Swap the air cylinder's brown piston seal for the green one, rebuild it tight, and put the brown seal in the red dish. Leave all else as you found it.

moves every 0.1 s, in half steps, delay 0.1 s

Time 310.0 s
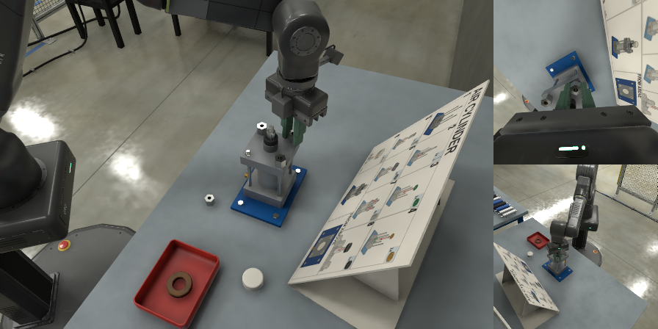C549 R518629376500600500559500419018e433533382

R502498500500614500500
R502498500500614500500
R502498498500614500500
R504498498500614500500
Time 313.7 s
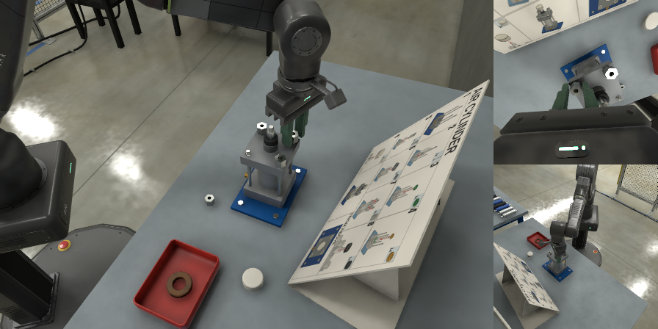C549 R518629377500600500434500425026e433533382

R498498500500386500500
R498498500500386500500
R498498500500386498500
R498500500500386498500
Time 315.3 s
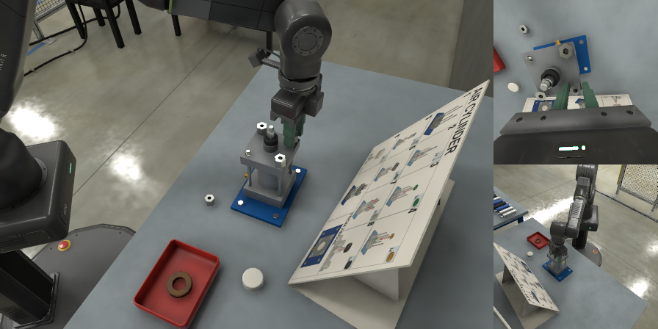C549 R518629377500600500550500586026e433533382

R498498500500500500500
hold
R498498502500508500500
R498498500500548500500
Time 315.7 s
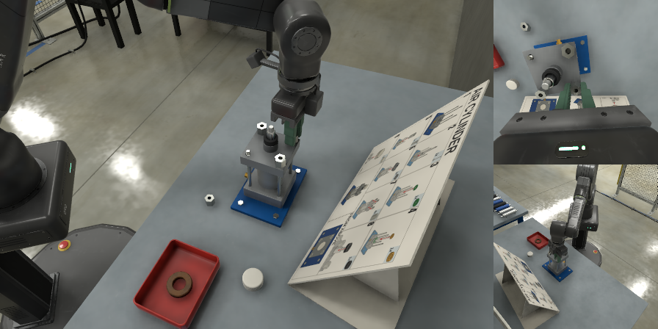C549 R518629377500600500549500587018e433533382

R498498500500592500500
R498498500500612500500
R498498502500614500500
R498498502500614500500
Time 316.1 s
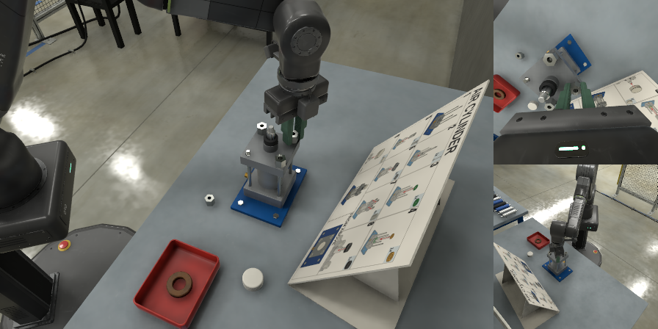C549 R518629377500600500589500546018e433533382

R498498502500614500500
R498498502500614500500
R500498502502614500500
R500498502502614500500
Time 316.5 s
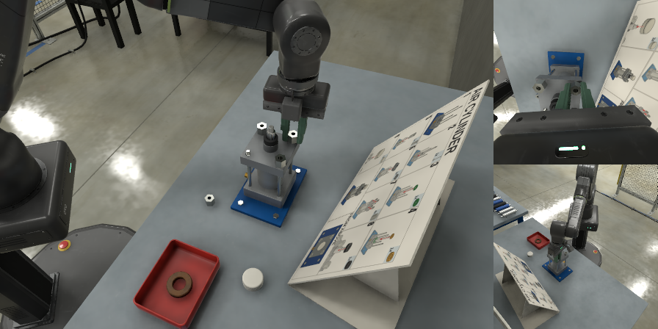C549 R518629377500600500592500461018e433533382

R500498502500614500500
R500498502500614500500
R500498502502614500500
R500498502500614500500
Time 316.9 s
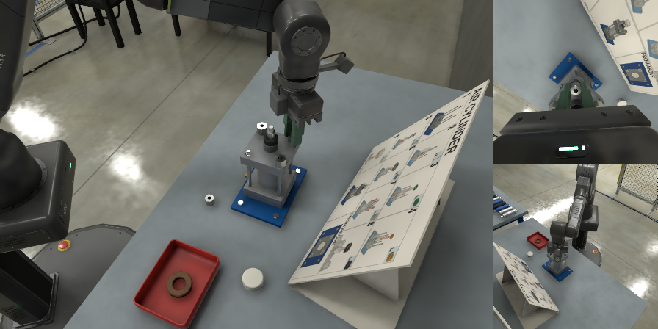C549 R518629377500600500529500404018e433533382

R500498500500614500500
R500498500500614500500
R500498500500614500500
R500498500500614500500
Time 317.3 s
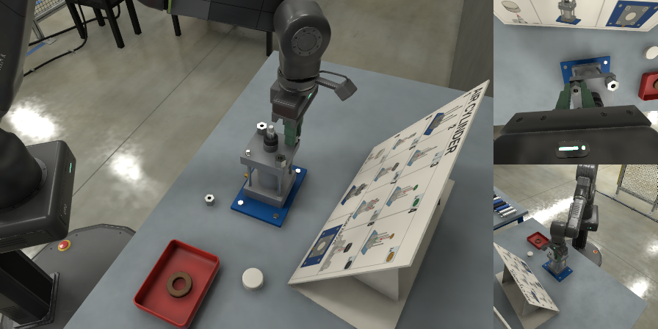C549 R518629377500600500446500416018e433533382

R500498500500614500500
R500498500500614500500
R500498500500614500500
R500498500500614500500
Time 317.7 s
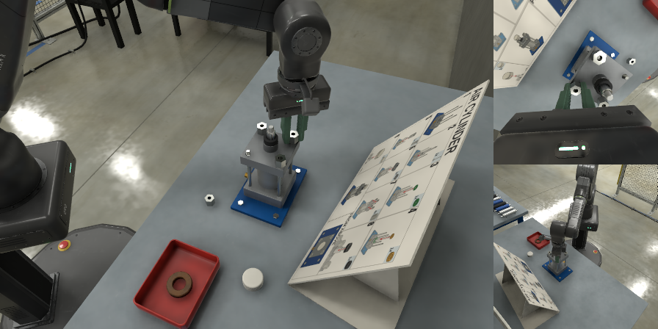C549 R518629377500600500401500488018e433533382

R498498500500614500500
R498498500500614500500
R498498500500606500515
R498498500500566500508
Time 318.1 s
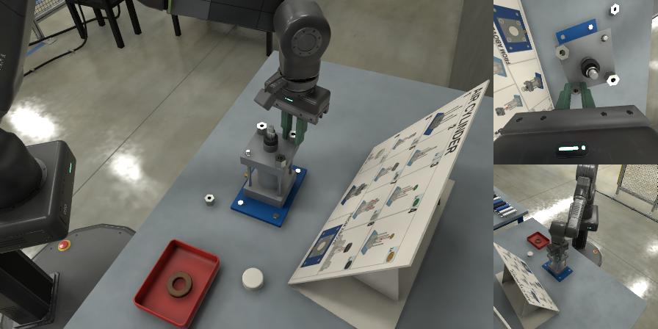C549 R518629377500600500427500568018e433533382

hold
hold
hold
hold
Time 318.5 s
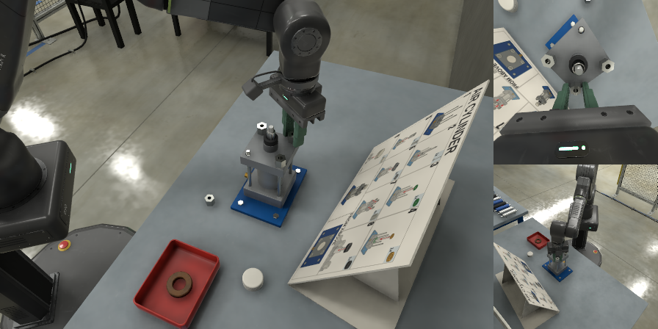C549 R518629377500600500449500586026e433533382

R498500500500492500500
R498500500500452500500
R498498500500408500500
R498498500500390500500
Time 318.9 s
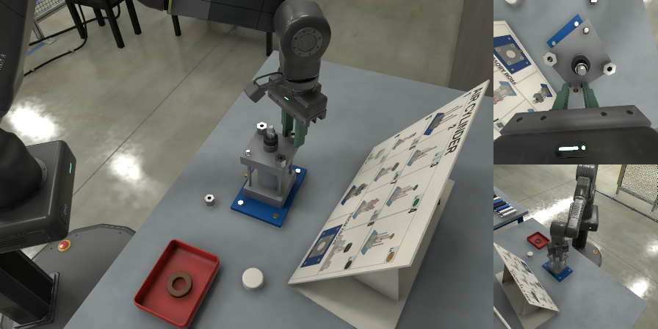C549 R518629377500600500436500577026e433533382

R498498500500386500500
R498498500500386500500
R498498500500386500500
R498498500500386500500
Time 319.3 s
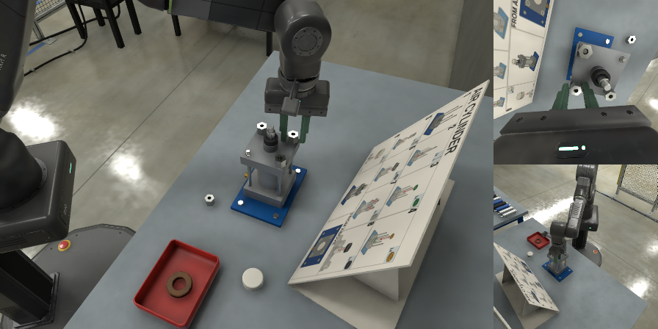C549 R518629377500600500400500502026e433533382

R498498500500386500500
R498498500500386500500
R498498500500386500500
R498500500502386500500
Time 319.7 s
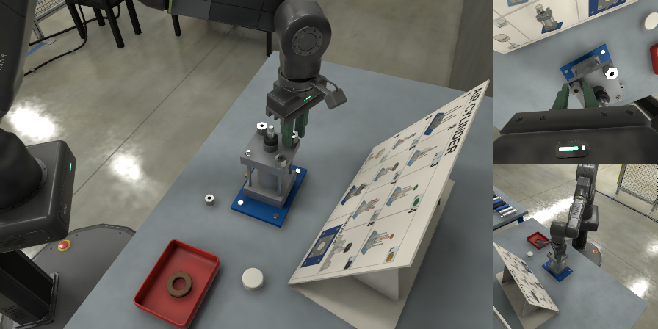C549 R518629377500600500434500425026e433533382

R498500500502386500500
R498498500500388498500
R498498500500386498500
R498498500500386500500
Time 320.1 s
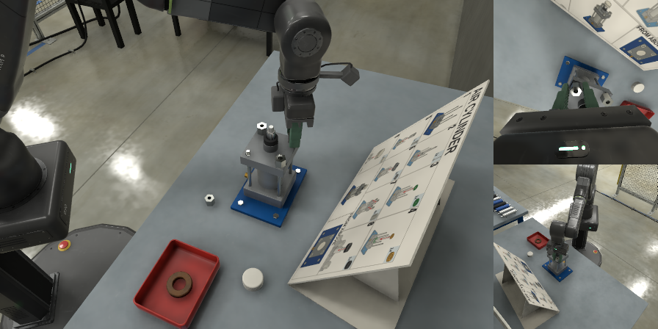C549 R518629377500600501515501401026e433533382

R498498500498386500500
R498498500498386500500
R498498500500386500500
R498498500500386500500
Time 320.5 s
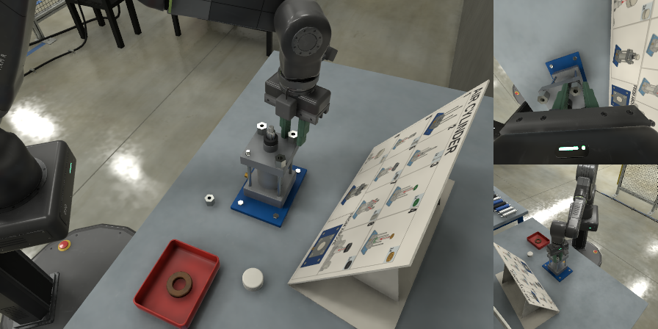C549 R518629377500600500585500448026e433533382

R498498500500386498500
R498498500500386498500
R498498500500386500500
R498498500500386500500
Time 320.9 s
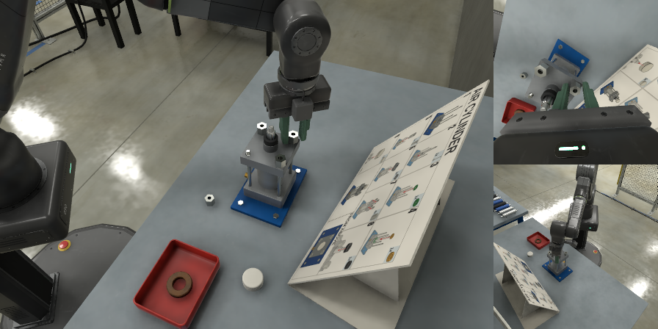C549 R518629377500600500595500532026e433533382

R498500500500394500474
R496500500500436500500
R498498500500478500500
hold
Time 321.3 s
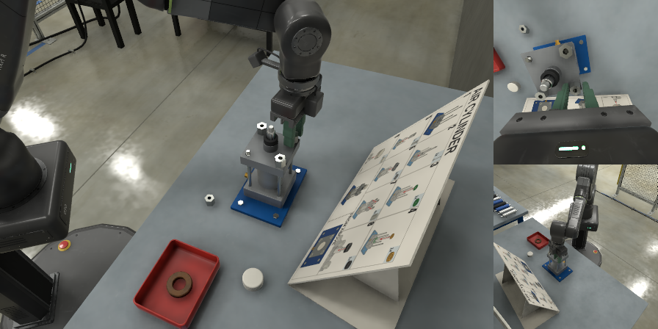C549 R518629377500600500551500586026e433533382

hold
hold
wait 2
R500496500500550500500
R500496500500598500500
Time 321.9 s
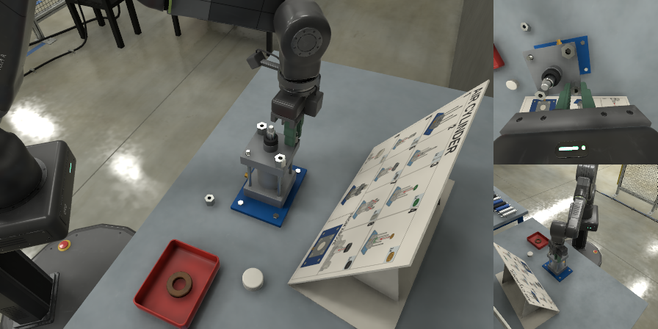C549 R518629377500600500553500585018e433533382

R500496500500614500500
R500496500500616500500
R500496500500616500500
R500496500500616500500
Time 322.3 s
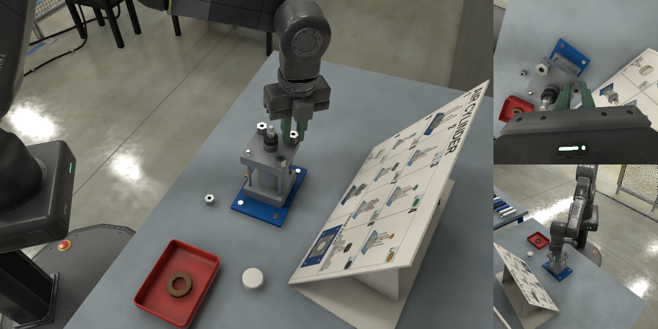C549 R518629377500600500599500515018e433533382

R500496500500616500500
R500496500500616500500
R500496500500616500500
R500496500500616500500
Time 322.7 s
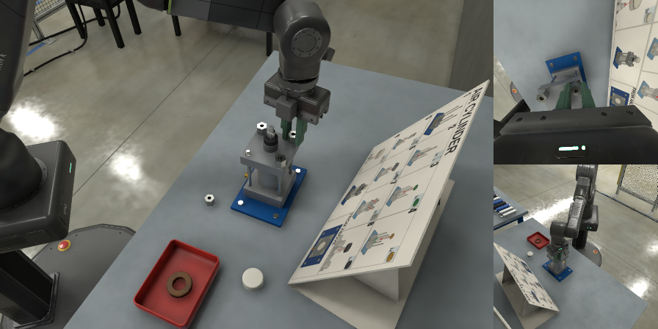C549 R518629377500600500575500434018e433533382

R500496500500616500500
R500496500500616500500
R500496500500616500500
R500496500500616500500
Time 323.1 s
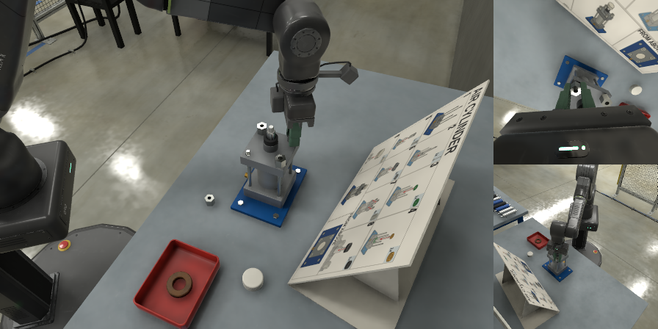C549 R518629377500600500498500400018e433533382

R500496500500616500500
R500496500500616500500
R500496500500616500500
R500496500500616500500
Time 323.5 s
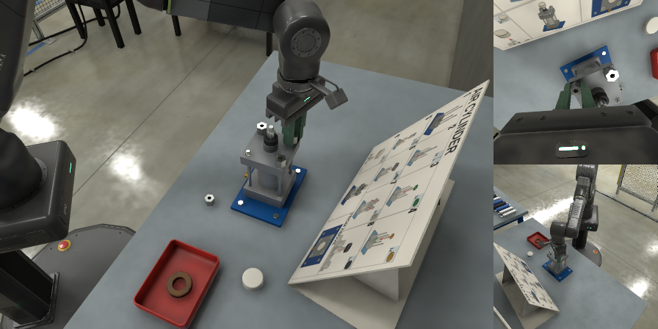C549 R518629377500600500422500437018e433533382

R500496500500616500500
R500496500500616500500
R500496500500616500500
R500496500500616500500
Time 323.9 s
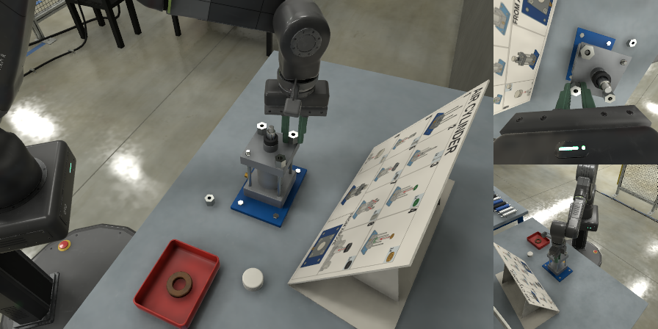C549 R518630377500600500402500519018e433533382

R500496500500616500500
R500496500502608500514
R500496500502568500508
R500496500500526500500
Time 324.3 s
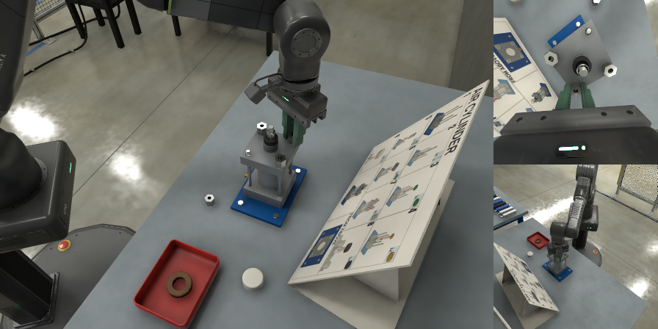C549 R518630377500600500445500584018e433533382

hold
hold
hold
R496500500500492500500
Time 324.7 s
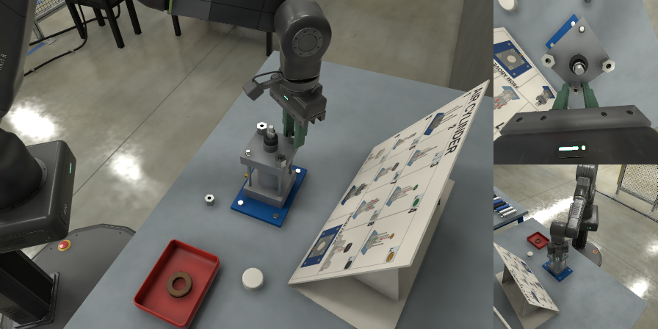C549 R518629377500600500450500586026e433533382

R496500500500452500500
R498498500500408500500
R498498500500390500500
R498498500500386500500
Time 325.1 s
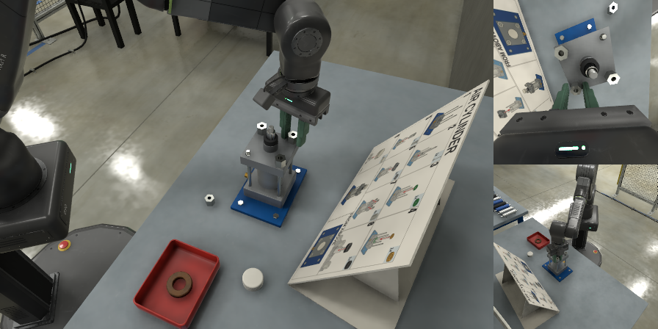C549 R518629377500600500416500554026e433533382

R498498500500386500500
R498498500500386500500
R498498500500386500500
R498498500502386500500
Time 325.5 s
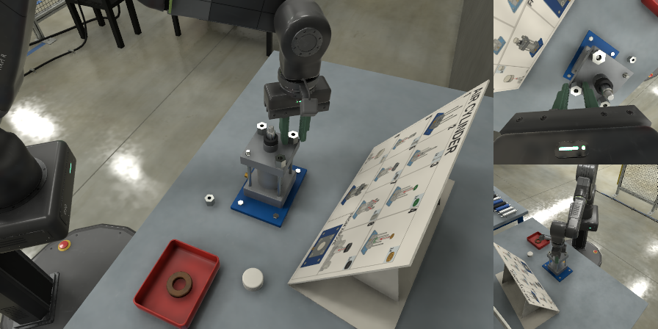C549 R518629377500600500405500470026e433533382

R498498500502386500500
R498498500500386500500
R498498500500386498500
R498500500500386498500
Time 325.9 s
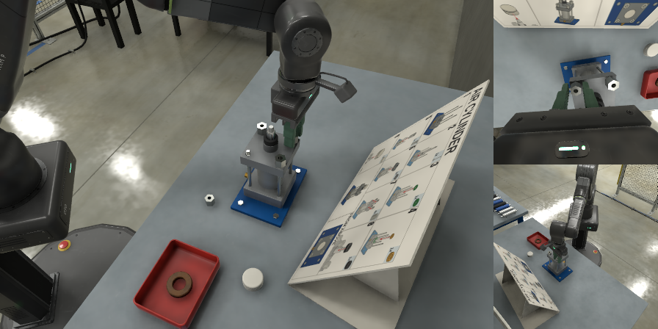C549 R518629377500600500462500408026e433533382

R498498500500386500500
R498498500500386500500
R498498500500386500500
R498498500498386500500
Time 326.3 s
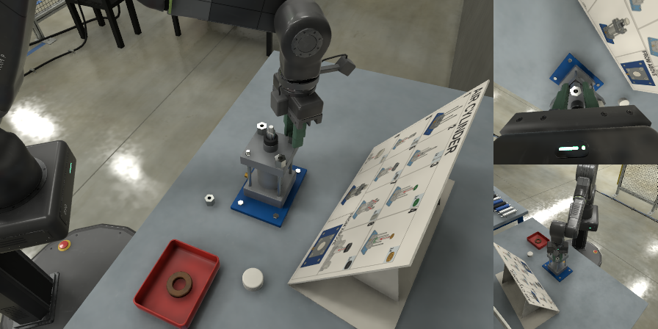C549 R518629377500600501546501411026e433533382

R498498500500386498500
R498498500500388498500
R498498500500388500500
R498500502500386500500
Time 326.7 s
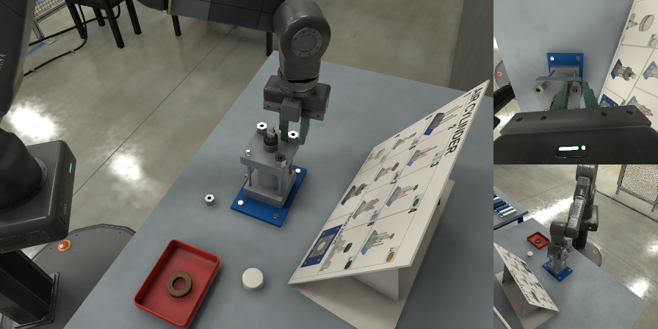C549 R518629377500600500597500478026e433533382

R498500500500386500500
R496498500500386498500
R498498500500386498500
R498498500500394500474
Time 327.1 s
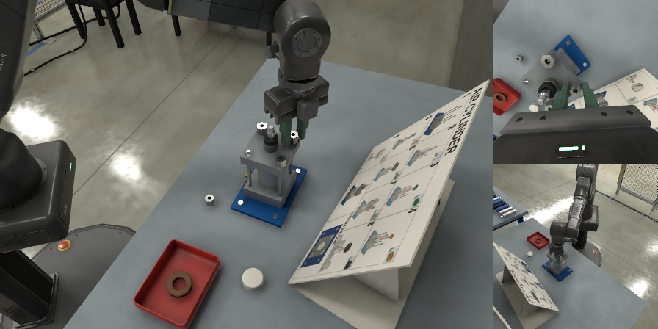C549 R518629377500600500580500561026e433533382

R498498500500434500500
hold
hold
R498498500500508500500
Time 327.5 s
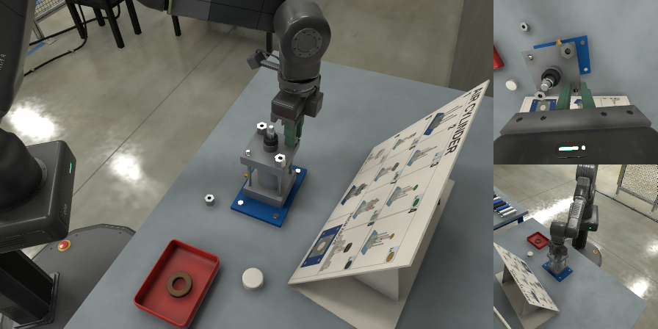C549 R518629377500600500550500587018e433533382

R498498500500548500500
R498498500500592500500
R498498500500612500500
R498498502500616500500
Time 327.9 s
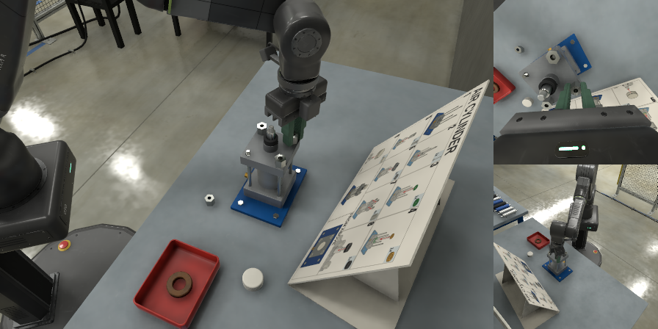C549 R518629377500600500584500555018e433533382

R498498502500616500500
R500498502500616500500
R500498502500616500500
R500498502500616500500
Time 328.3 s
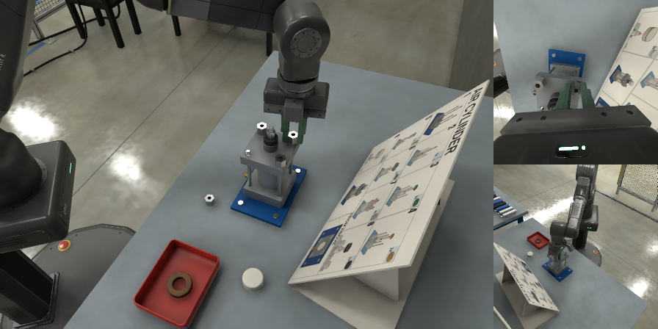C549 R518630377500600500595500470018e433533382

R500498502500614500500
R500498500500614500500
R500498500500616500500
R500498500500616500500
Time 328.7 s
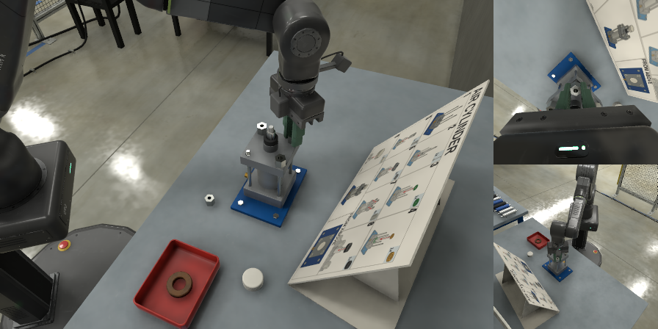C549 R518630377500600500537500407018e433533382

R500498502500616500500
R500498502500616500500
R500498500500614500500
R500498500500614500500
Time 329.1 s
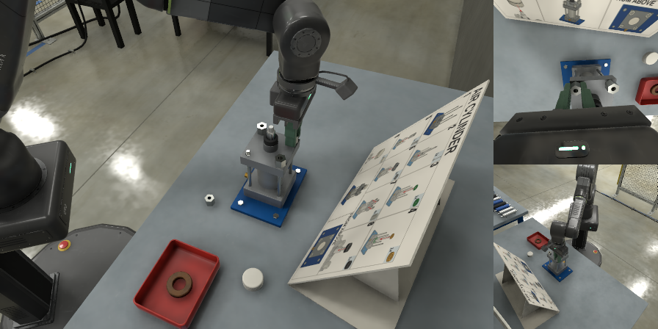C549 R518630377500600500452500412018e433533382

R500498500500616500500
R500498500500612500500
R500498500500590500500
R500498500500566500500
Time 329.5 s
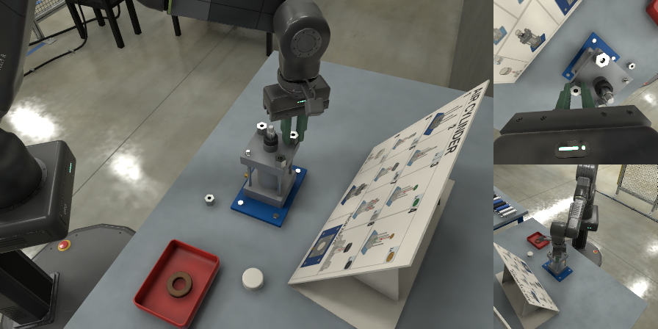C549 R518630377500600500403500478018e433533382

R500498500500558500500
R500498500500552500500
R500498500500534500500
hold
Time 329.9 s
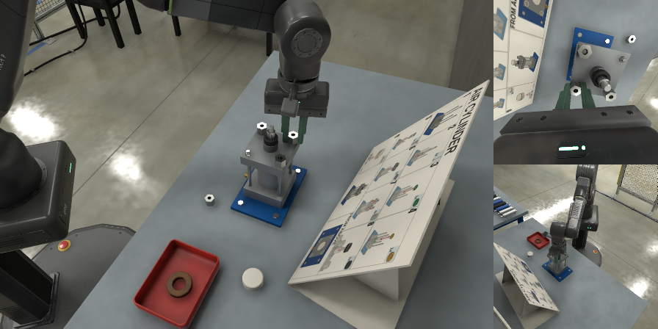C549 R518630377500600500401500517018e433534382

hold
R500498500500526498500
R500498500500548498500
R500498500500556500500
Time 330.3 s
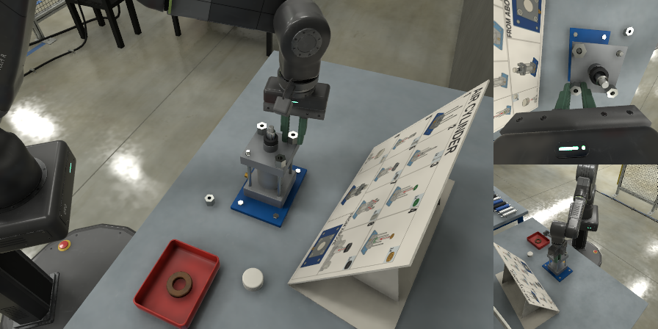C549 R518630377500600500405500531020e433533382

R500498500500554500500
R500498500500534498500
hold
hold
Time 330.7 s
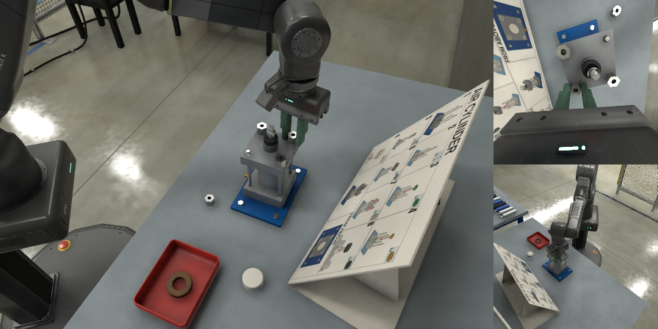C549 R518630377500600500418500558021e433533382

R498498500500502500515
R498498500500502500510
hold
hold
hold
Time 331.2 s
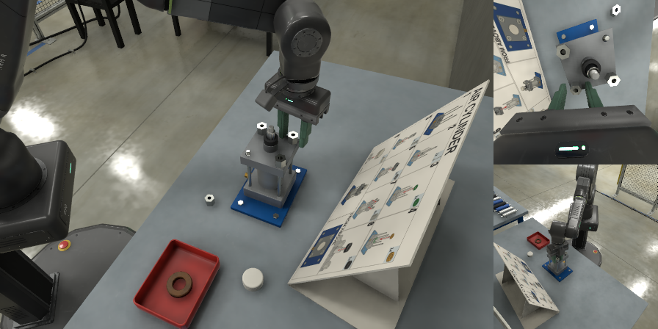C549 R518630377500600500419500558034e433533382

hold
R498494500
R498476500
R494456500500496500500
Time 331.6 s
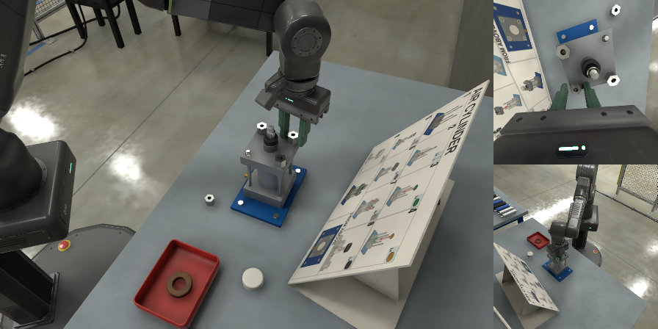C549 R518629377500600500419500558031e433533382

R480450505500486500500
R463454511500472500505
R439462518500452500500
R419472523500434500500
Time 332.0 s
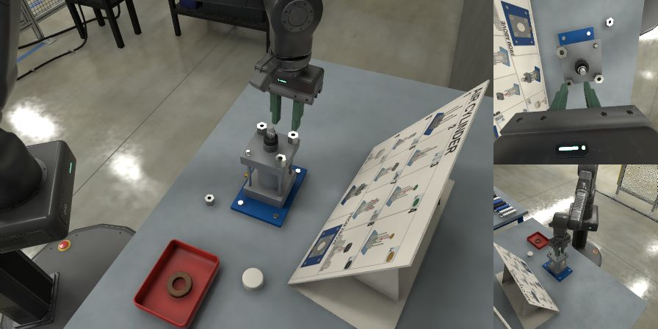C549 R512619378500600500410500545031e427528382

R405486520500418500500
R404502510500410500500
R416532496500406500500
R430560479500406502500
